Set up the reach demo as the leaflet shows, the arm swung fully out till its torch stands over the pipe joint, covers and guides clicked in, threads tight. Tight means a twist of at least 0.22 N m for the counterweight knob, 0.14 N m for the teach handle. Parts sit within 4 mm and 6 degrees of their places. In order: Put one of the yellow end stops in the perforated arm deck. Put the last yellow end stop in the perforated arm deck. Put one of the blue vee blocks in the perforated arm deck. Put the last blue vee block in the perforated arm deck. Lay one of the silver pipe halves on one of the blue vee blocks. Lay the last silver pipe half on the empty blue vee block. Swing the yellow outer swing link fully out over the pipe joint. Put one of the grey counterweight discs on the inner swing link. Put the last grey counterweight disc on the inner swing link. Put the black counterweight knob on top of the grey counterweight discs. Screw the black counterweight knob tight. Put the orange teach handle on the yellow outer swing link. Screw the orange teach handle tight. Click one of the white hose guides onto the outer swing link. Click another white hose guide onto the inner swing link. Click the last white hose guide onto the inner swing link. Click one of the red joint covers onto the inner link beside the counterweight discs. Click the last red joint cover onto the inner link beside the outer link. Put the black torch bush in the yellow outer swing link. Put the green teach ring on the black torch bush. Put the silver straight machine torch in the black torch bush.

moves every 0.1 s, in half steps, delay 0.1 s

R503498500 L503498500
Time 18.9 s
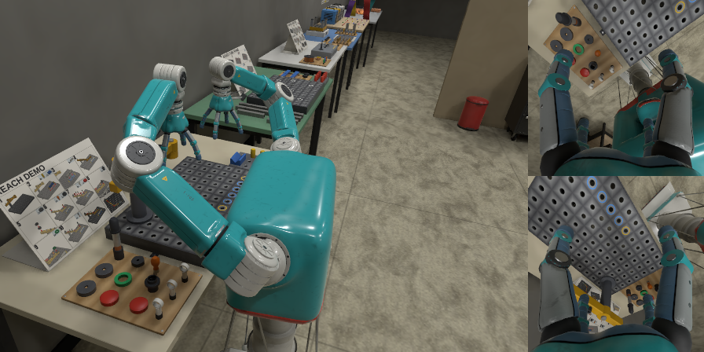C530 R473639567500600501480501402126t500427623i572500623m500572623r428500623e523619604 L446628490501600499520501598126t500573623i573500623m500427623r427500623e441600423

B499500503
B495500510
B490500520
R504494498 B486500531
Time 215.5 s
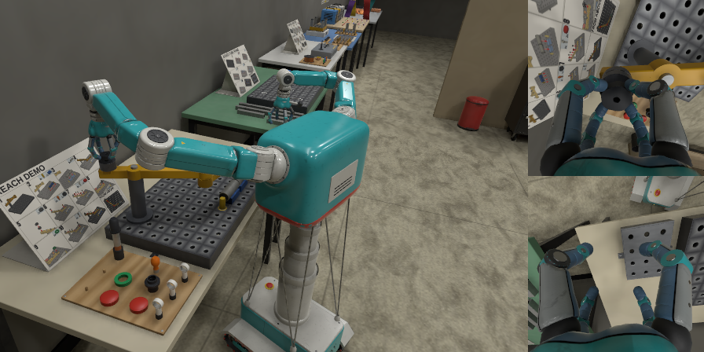C530 R534673680500600500405500470080t500453623i547500623m500547623r453500623e605625693 L380655532500600500573500569036t500525624i524500623m500475623r474500622e433623487

L503494500499612502500
L503494500499612502500e499494502
L503494500499612502500
L503494500499614502500
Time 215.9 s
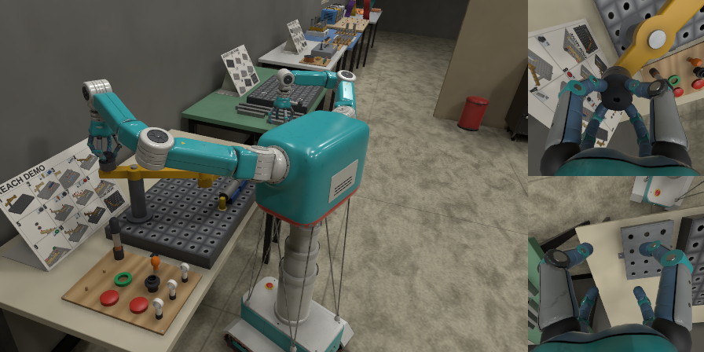C530 R535673680500600500405500470080t500453623i547500623m500547623r453500623e605625693 L380655532500600500600500493036t500525624i524500623m500475623r474500622e433623487

L503494500500588500500
L501494498500544500500
hold
hold
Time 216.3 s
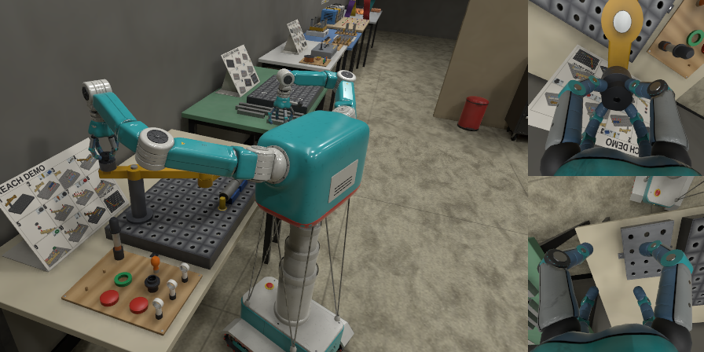C530 R535673680500600500405500470080t500453623i547500623m500547623r453500623e605625693 L380655532500600500583500445036t500525624i524500623m500475623r474500622e433623487

hold
hold
L501492498
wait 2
Lt500492497i491501497m500511496r510501497
L501494498500492500500t500499500i499500500m500501500r501500500
L501494498500454500500t500501500i501500500m500499500r499500500
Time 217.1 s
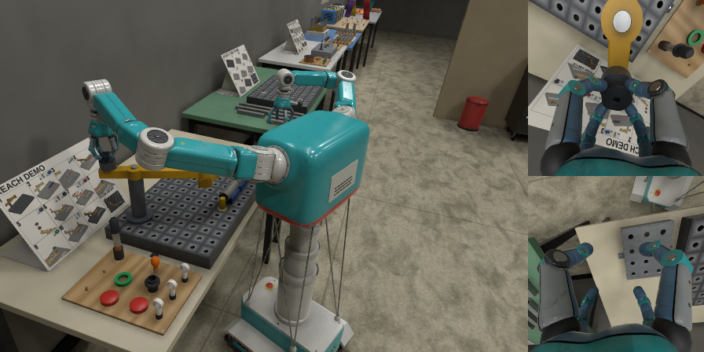C530 R535673680500600500405500470080t500453623i547500623m500547623r453500623e605625693 L380655532500600500584500446037t500525624i525500623m500475623r474500623e433623487

L501494498500412500500t500502500i502500500m500497500r497500500
L503496500502392501500t500503499i503500499m500497499r496500499
L503498500503388500500t500507500i506500500m500494500r494500500
L501498498503388500500t500505499r496500500
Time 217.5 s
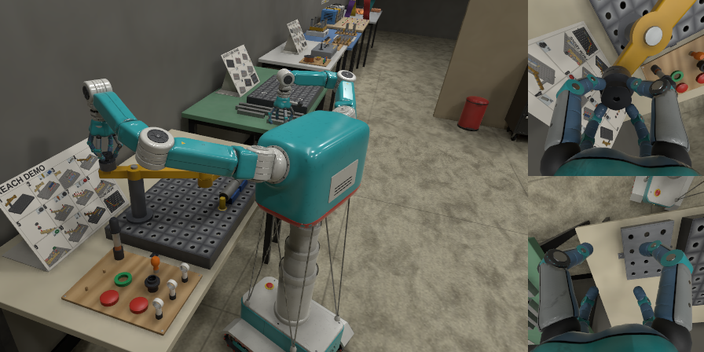C530 R535673680500600500405500470080t500453623i547500623m500547623r453500623e605625693 L381654532499600500600501506043t500528624i527500623m500472623r470500623e433623487

L501496498501388498500m500497500r499500501
L501496498501388498500
L501496498501388498500e503492500
L501496498502386501500
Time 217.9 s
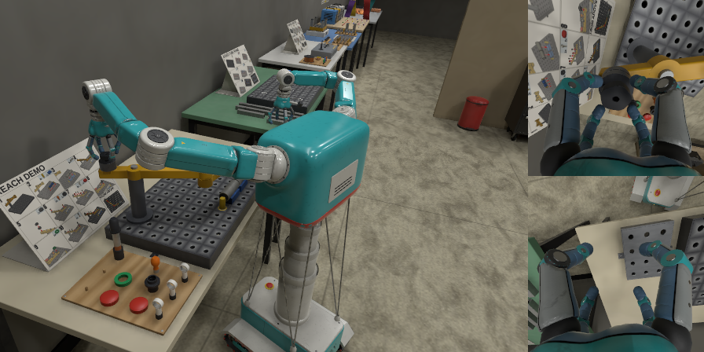C530 R535673680500600500405500470080t500453623i547500623m500547623r453500623e605625693 L380654532500600500563500578051t500533623i532500623m500468623r468500623e433623487

L503496500502386501500
L503496500501388498500
L501496498501388498500r499500500
L500496500502388501500
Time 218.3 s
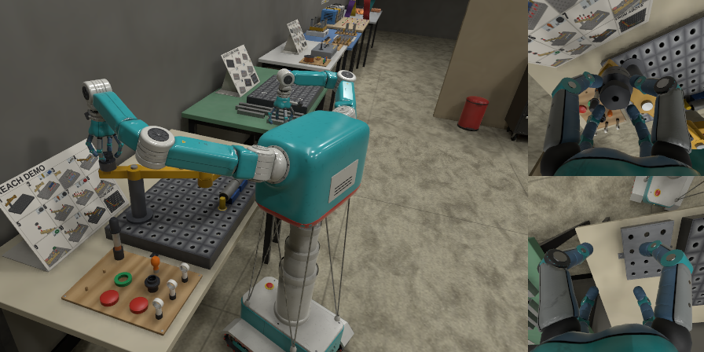C530 R535673680500600500405500470080t500453623i547500623m500547623r453500623e605625693 L381654532500600500485500599051t500533623i532500623m500468623r468500623e434622487

L501496498502388501500
L501496498501388498500
L501496498501386498500
L503496500500386500500
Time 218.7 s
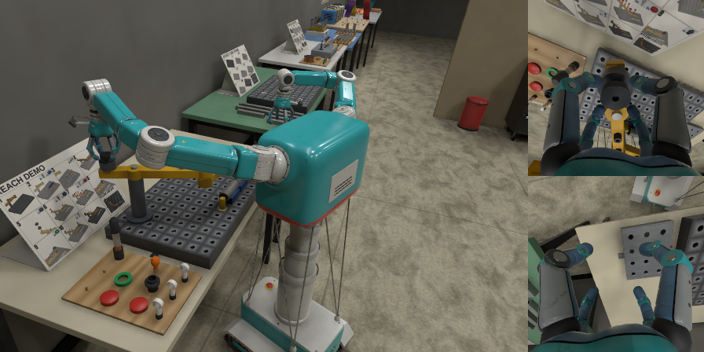C530 R535673680500600500405500470080t500453623i547500623m500547623r453500623e605625693 L380654532500600500417500555051t500533623i532500623m500468623r468500623e434622487

L503496500502388501500e501492498
L501496498503388500500
L501496498503388500500
L501498498501388498500
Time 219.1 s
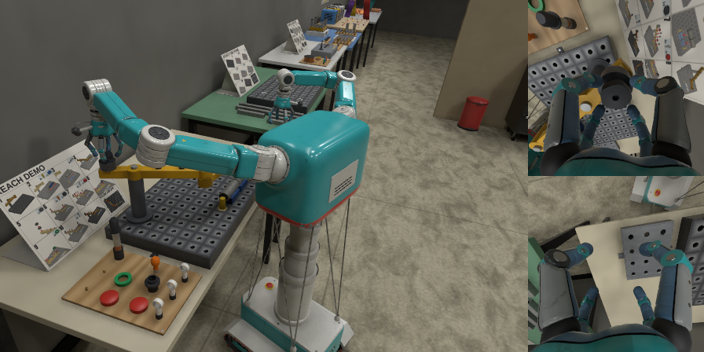C530 R535673680500600500405500470080t500453623i547500623m500547623r453500623e605625693 L380654532500600500403500475051t500533623i532500623m500468623r468500623e434621487

L501496498501386498500
L502496501501386498500
L502496501502388501500
L501496498502388501500
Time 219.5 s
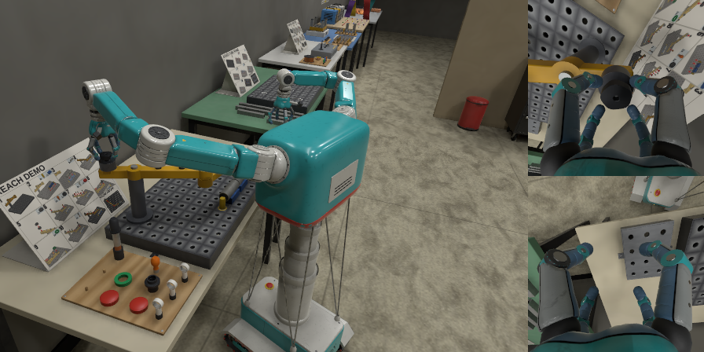C530 R535673680500600500405500470080t500453623i547500623m500547623r453500623e605625693 L380654532500600500454500411051t500533623i532500623m500468623r468500623e434621487

L502496497501388498500
L501496498501388498500e504490501
L500496500501394498500
L501494498500432500500
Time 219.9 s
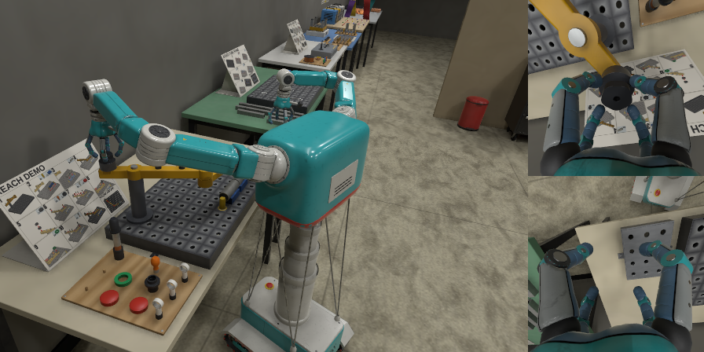C530 R535674680500600500405500470080t500453623i547500623m500547623r453500623e605625693 L380654532500600500534500406051t500533623i532500623m500468623r468500623e434620487

hold
hold
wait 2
L501498498
hold
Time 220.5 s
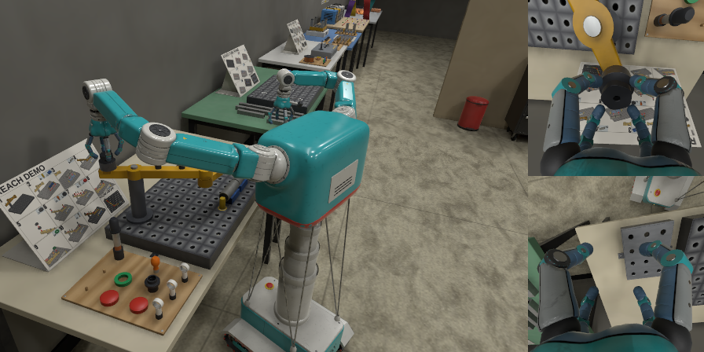C530 R535673680500600500405500470080t500453623i547500623m500547623r453500623e605625693 L380654532500600500551500414051t500533623i532500623m500468623r468500623e434619487

L503498500
L503498500
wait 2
Lt500497500i496500500m500505500r505500500
Lt500496500i495500500r506500500
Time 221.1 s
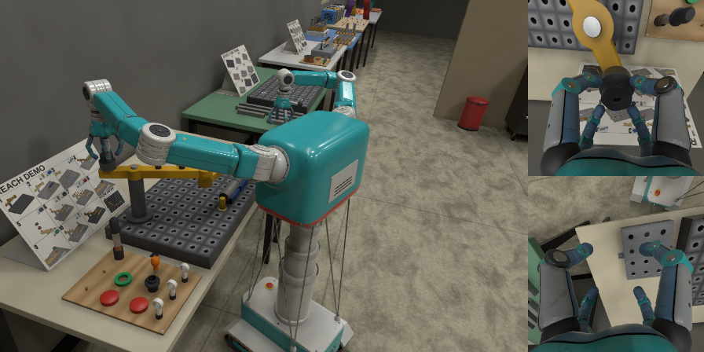C530 R535673680500600500405500470080t500453623i547500623m500547623r453500623e605625693 L381655532500600500551500414051t500533623i532500623m500468623r468500623e435619487

Lt500496500i495500500m500506500
Lt500496500i495500500m500506500r506500500
Lt500496500i495500500m500506500r506500500
Lt500496501i495500500m500503500r501500500
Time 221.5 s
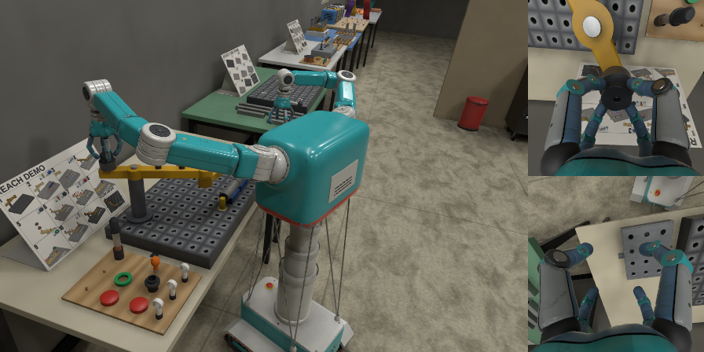C530 R535673680500600500405500470080t500453623i547500623m500547623r453500623e605625693 L380655532500600500551500414040t500528623i526500623m500474624r473500624e435619487

L501496498502506501500t500499500i498500500m500503499r504500499
L501496498500546500500t500494497i490500496m500512495r513500495
L501498498500588500500t500489495i483500492m500519491r520500491
L501496498499608502500r519500492
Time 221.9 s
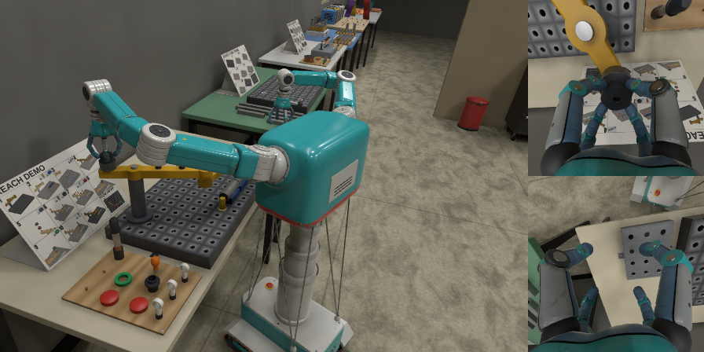C530 R535673680500600500405500470080t500453623i547500623m500547623r453500623e605625693 L380655532500600500530500405037t500526623i525500623m500476623r474500624e435620487

L501496498499612502500m500517493
L501496498499612502500
L501494498497612500500
L500494500497614500500
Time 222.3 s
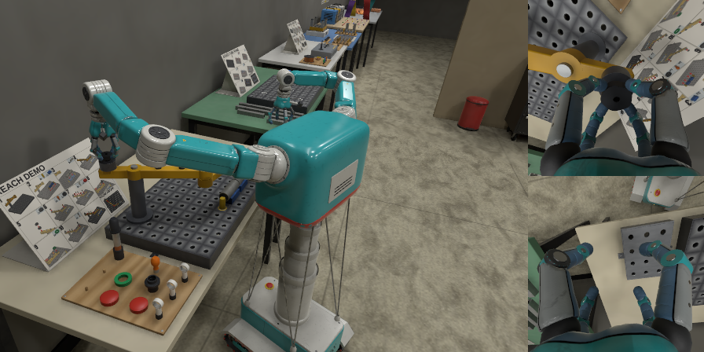C530 R535673680500600500405500470080t500453623i547500623m500547623r453500623e605625693 L381655532500600500451500413036t500526623i524500623m500476623r475500623e434621486

L500494500499614502500
L500494500500612500500i483500492m500518492
L500494500500612500500t500488495i480500491m500520491r521500491
L502494501499612502500t500486494i478500489m500522489r523500489
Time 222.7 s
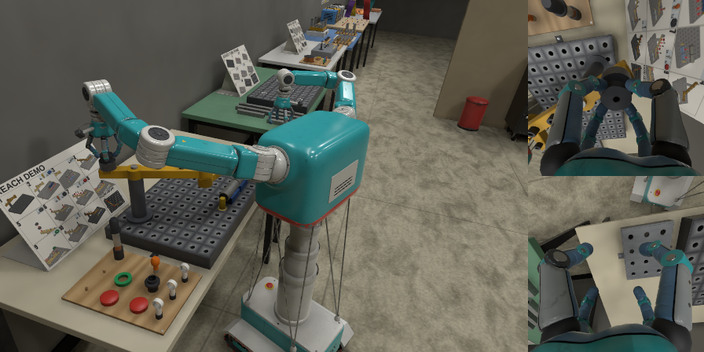C530 R535673680500600500405500470080t500453623i547500623m500547623r453500623e605625693 L381655532500600500403500478036t500526623i524500623m500476623r475500623e434621487

L502494501500614503500t500485494i477500489m500523489r524500489
L502494501499614502500
L502494501499612502500e503492500
L502494501499612502500
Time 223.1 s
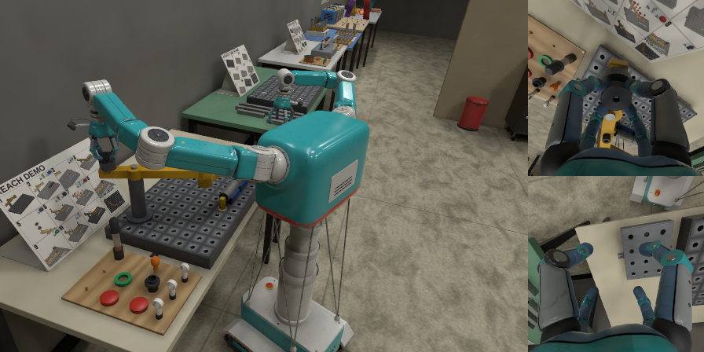C530 R535673680500600500405500470080t500453623i547500623m500547623r453500623e605625693 L381655532500600500418500557036t500525623i524500623m500476623r475500623e434622487

L502494501499614502500
L502494501500614500500t500487494i479500490m500521490r521500490
L502494501500614500500t500486494i477500489m500523489r523500489
L503494502499612502500
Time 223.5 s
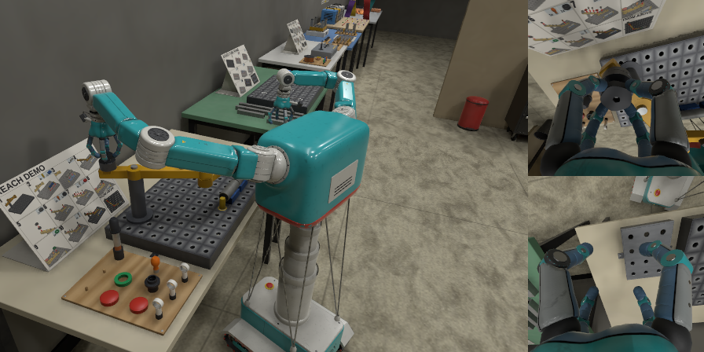C530 R535673680500600500405500470080t500453623i547500623m500547623r453500623e605625693 L380655531500600500487500599036t500525622i524500623m500476623r475500623e434622487

L503494502499612502500
L503494502499614502500
L503494502499616502500
L503494502500616500500
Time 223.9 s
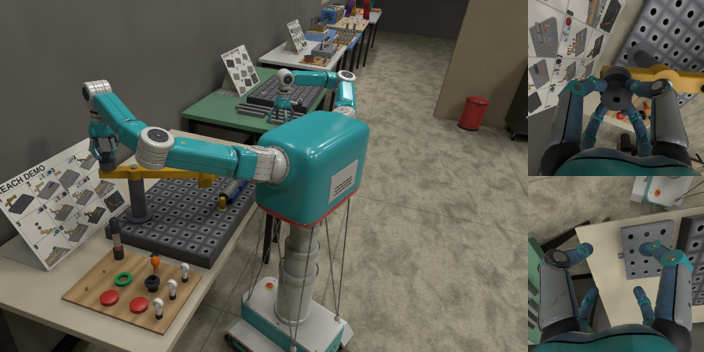C530 R535673680500600500405500470080t500453623i547500623m500547623r453500623e605625693 L380655532500600500564501577036t500525622i524500623m500476623r475500623e434623487

L503494502500616500500
L503494502499616502500
L504494501499618502500
L504494501499618502500
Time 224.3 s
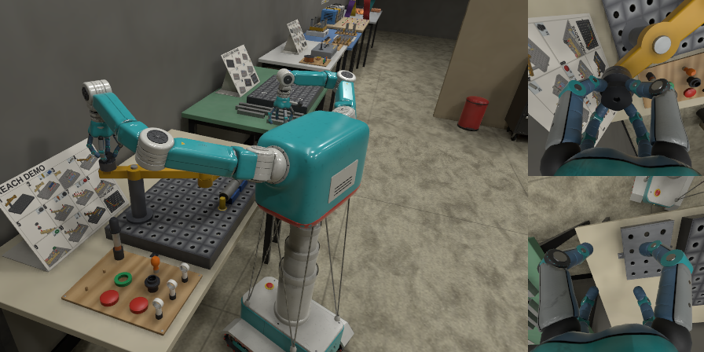C530 R535673680500600500405500470080t500453623i547500623m500547623r453500623e605625693 L380655532499600500600501506036t500525623i524500623m500476623r475500623e433623487

L504494501497610500500
L503496500498572499500
hold
L502496497500508500500
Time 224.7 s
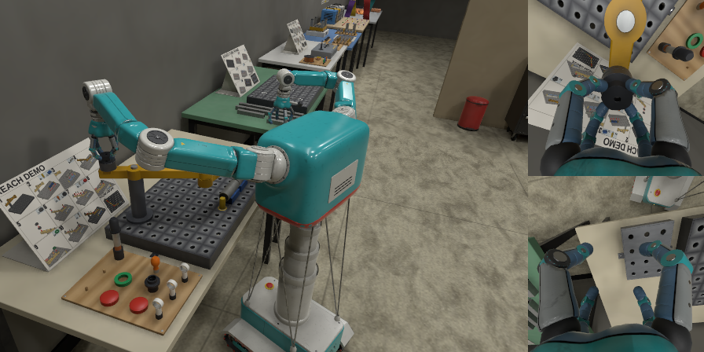C530 R535674680500600500405500470080t500453623i547500623m500547623r453500623e605625693 L380655532500600500585500447036t500526623i524500623m500476623r474500623e433624487

hold
Lt500488495i483500493m500517493r519500492
L503496500500502500500t500496499i494500498m500506498r507500498
L503494500500500500500t500501500i501500500m500499500r499500500
Lt500502500i502500500m500498500r498500500
Lt500503500i503500500m500497500r497500500
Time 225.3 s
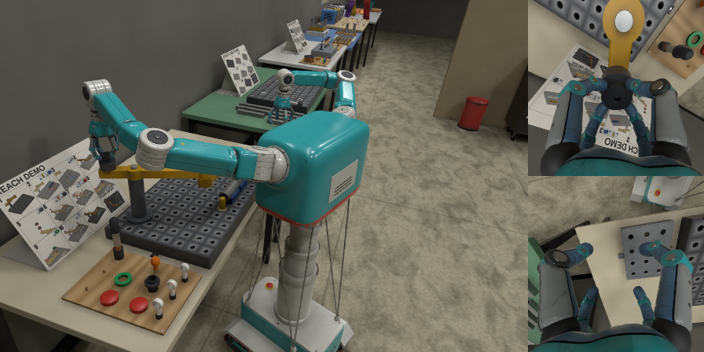C530 R535673680500600500405500470080t500453623i547500623m500547623r453500623e605625693 L380655532500600500585500447038t500527623i525500623m500475623r473500624e433624487

L501496498t500504500i504500500m500497500r497500500
Lt500504500i506500500m500494500r495500500
Lr497500500
L501494498
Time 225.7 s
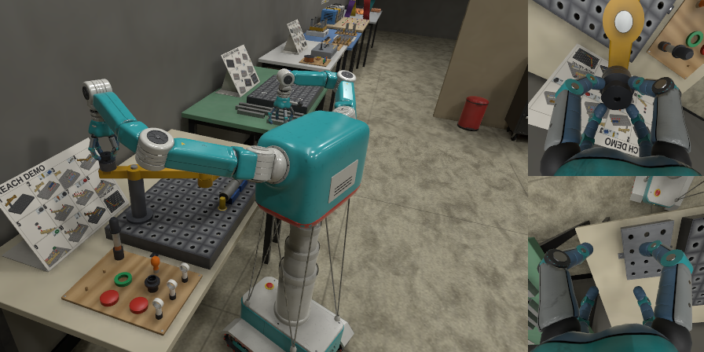C530 R535673680500600500405500470080t500453623i547500623m500547623r453500623e605625693 L380654532500600500585500447047t500531623i529500623m500471623r470500624e433624487

L501480498r500500499
L506464499500500503500
L524450500504500512500
L547444496504500522500e525476447
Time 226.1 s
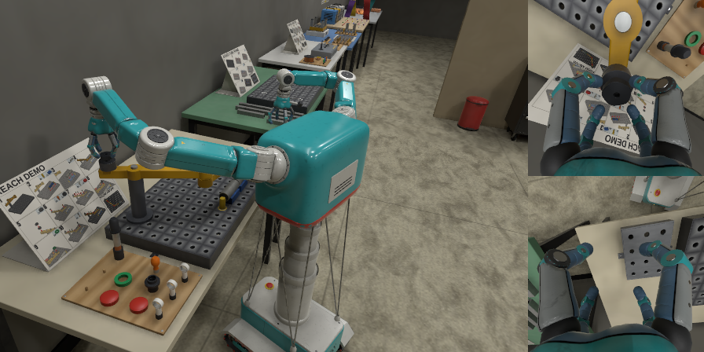C530 R535673680500600500405500470080t500453623i547500623m500547623r453500623e605625693 L381651532499600500585501447051t500532623i532500623m500468623r468500623e433623488

L566438493505500531500e538472429
L575436494507500535500
L574438496509500536500
L568440497509500533500
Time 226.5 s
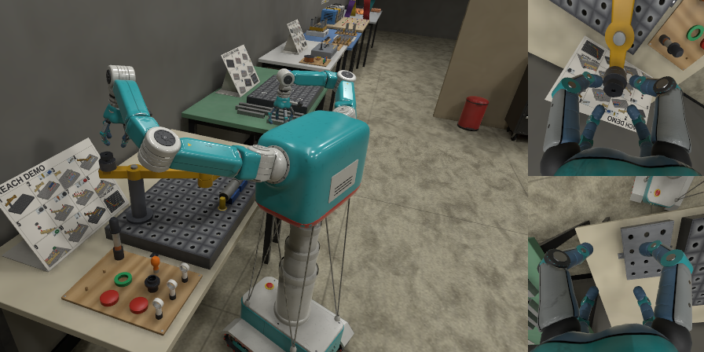C530 R535673680500600500405500470080t500453623i547500623m500547623r453500623e605625693 L392639531478597504582521447051t500532623i532500623m500468623r468500623e440617475

L559446495509500533500
L548452497507500535500
L537462497507500532500
L527472497505500523500
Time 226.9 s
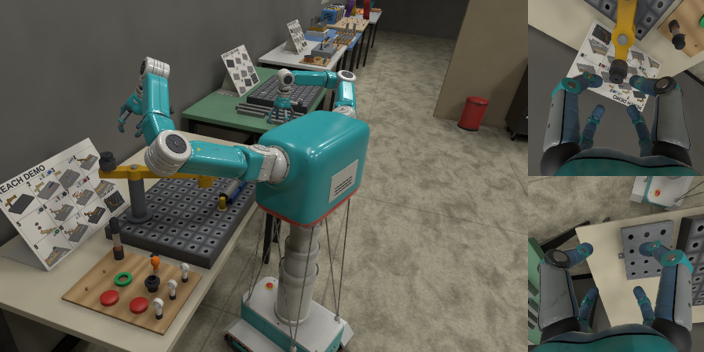C530 R535673680500600500405500470080t500453623i547500623m500547623r453500623e605625693 L404628531453588509574544449051t500532623i532500623m500468623r468500623e448615465

L516482499504500512500
hold
hold
L498498499500500500500
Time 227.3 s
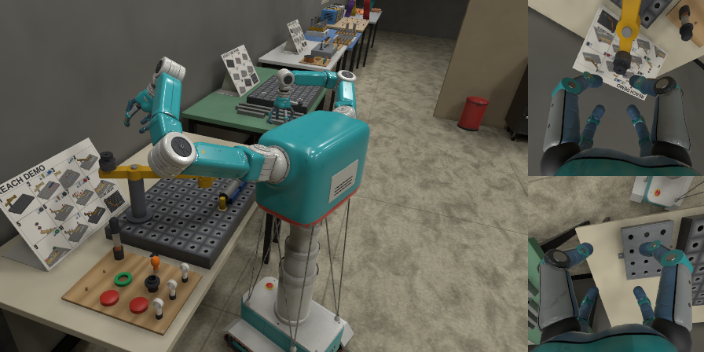C530 R535673680500600500405500470080t500453623i547500623m500547623r453500623e605625693 L408624531444582512568554450051t500532623i532500623m500468623r468500623e451614462

hold
B500500501
B497500510
B492500527
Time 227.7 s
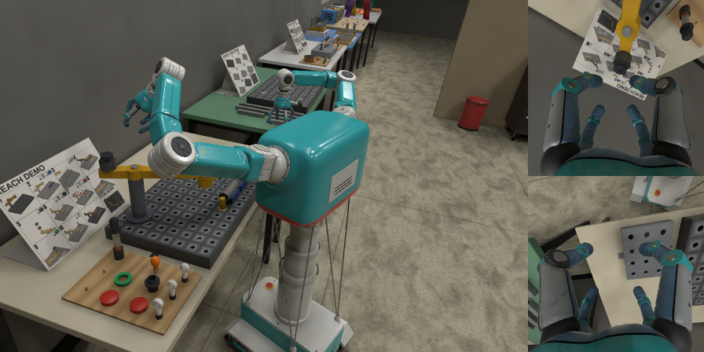C530 R535673680500600500405500469080t500453623i547500623m500547623r453500623e605625693 L408624531444582511568554451051t500532623i532500623m500468623r468500623e451614462

R502496497 L506494495 B488500546
L506494492 B485501558
R498498499 B483502563
L500500500 B484503562
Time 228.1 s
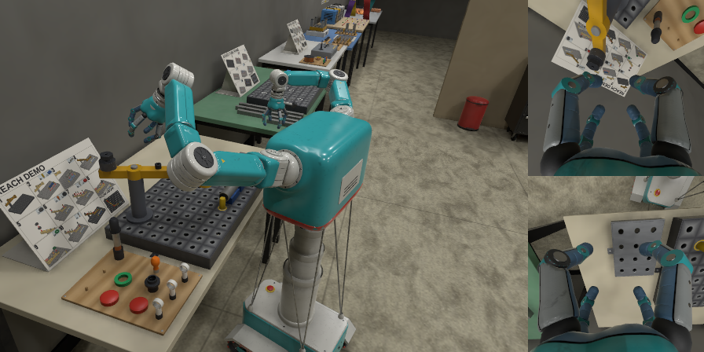C530 R525673673500600500409500458080t500453623i547500623m500547623r453500623e595625695 L417624510443582505574554459051t500532623i532500623m500468623r468500623e465614449

B488505553
B493507537
L496498502
hold
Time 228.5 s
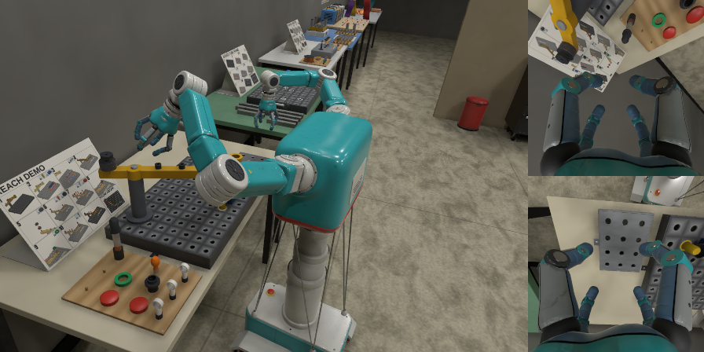C530 R516673667500600500414500448080t500453623i547500623m500547623r453500623e582625696 L427624492442582498578554468051t500532623i532500623m500468623r468500623e484614436

R504498501 L500496503
hold
L503496500
hold
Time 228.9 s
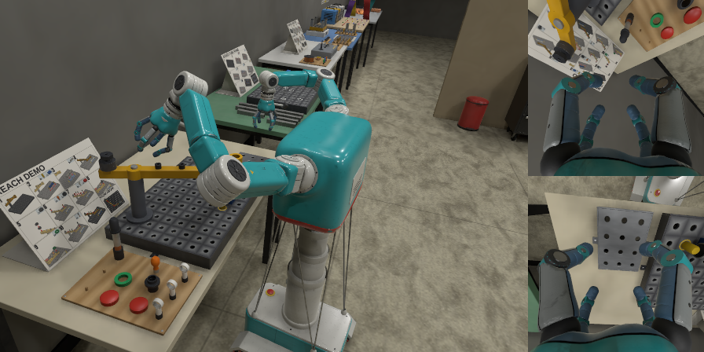C530 R515673667500600500415500448080t500453623i547500623m500547623r453500623e580625696 L427624492442582498578554468051t500532623i532500623m500468623r468500623e485614435

hold
hold
L500500497503498500500t500496500i496500500m500505500r503500500 B500500500
L496504495504494498500t500497499i496500499m500505499r504500499
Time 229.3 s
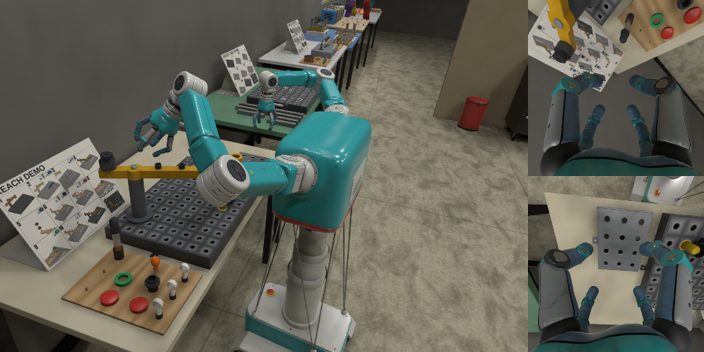C530 R515674667500600500415500448080t500453623i547500623m500547623r453500623e580625696 L427624492443582498578554468051t500532623i532500623m500468623r468500623e485614435

R500498500 L494512491508488496500t500492498i488500497m500513496r512500497
L495518489513482495500t500499500i498500500m500503499r502500500
L496526488517476493500t500494499i491500498m500509498r508500498
L495532489519472491500t500503501i503500501m500497501r497500501
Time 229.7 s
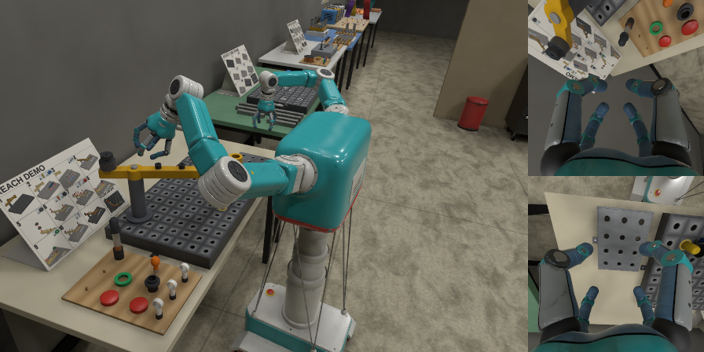C530 R515674667500600500415500448080t500453623i547500623m500547623r453500623e580625696 L426628490446584498583553481037t500527622i525500622m500476621r475500622e486615434

L494534488519470491500t500502501i503500501m500496502r497500502
L493536485517470490500m500494502
L492542484517470490500
L490544483517468490500r499500500
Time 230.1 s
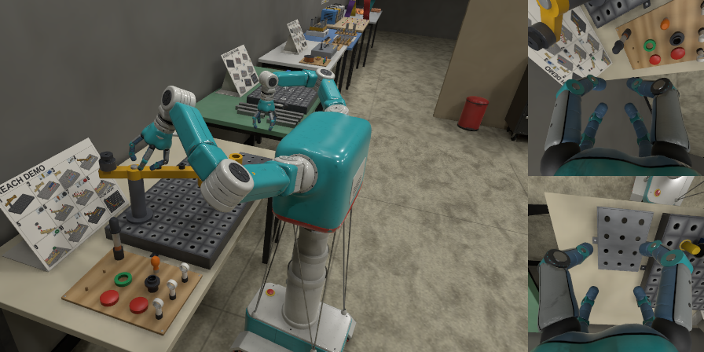C530 R515674667500600500415500448080t500453623i547500623m500547623r453500623e580625696 L424637487452588498588548507042t500528623i527500623m500473623r473500623e488616433

L490546483517468490500
L492546484517468490500
L492546484516468492500
L493546485514468490500
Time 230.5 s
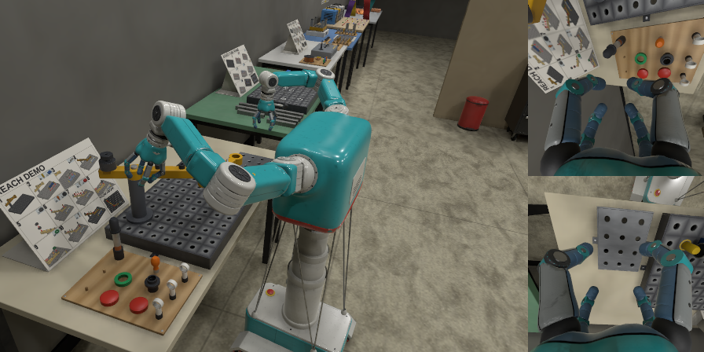C530 R515674667500600500415500448080t500453623i547500623m500547623r453500623e580625696 L422647484460591498586539534043t500528623i527500623m500473623r472500623e489617432

L493546485514468490500
L495548487514468490500
L496548488513468492500
L499548487511468491500
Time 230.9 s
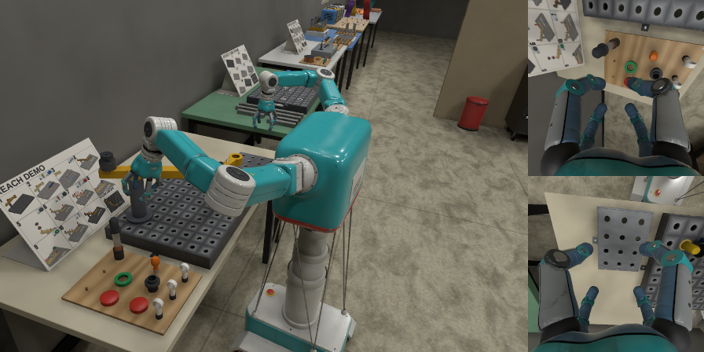C530 R515674667500600500415500448080t500453623i547500623m500547623r453500623e580625696 L421659481467594499577528557043t500528623i527500623m500473623r472500623e490618431

L499548487511468491500
L500550490511466491500
L501550491510466490500
L503550492510466490500
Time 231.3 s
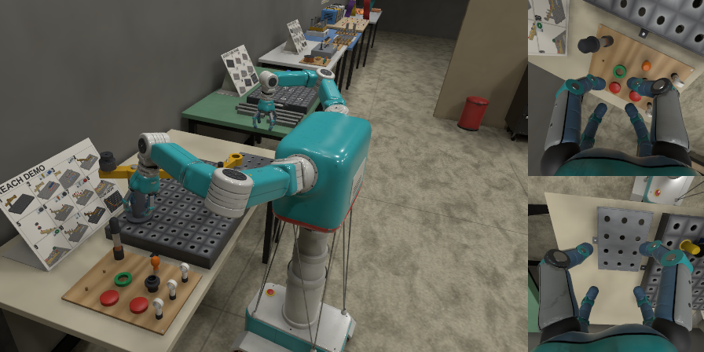C530 R515674667500600500415500448080t500453623i547500623m500547623r453500623e580625696 L421670479473596499562518577043t500528623i527500623m500473623r472500623e489619431

L505550493510466490500
L506550492509466491500
L507548493507466490500
L509548494507466490500
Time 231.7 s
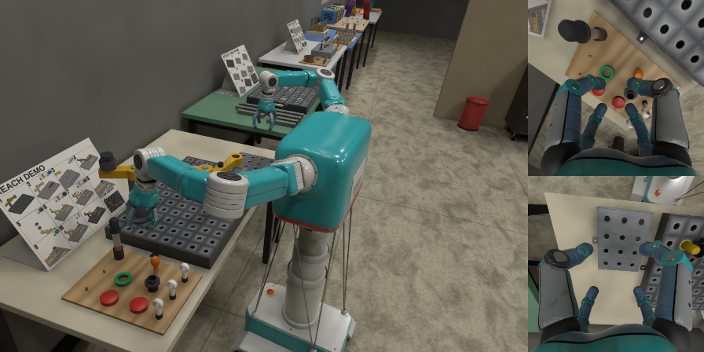C530 R515674667500600500415500448080t500453623i547500623m500547623r453500623e580625696 L422682477481598499541509591043t500528623i527500623m500473623r472500623e488621431

L511546495507466490500
L512542496505466489500
L514538498505466489500
L514534498504466491500
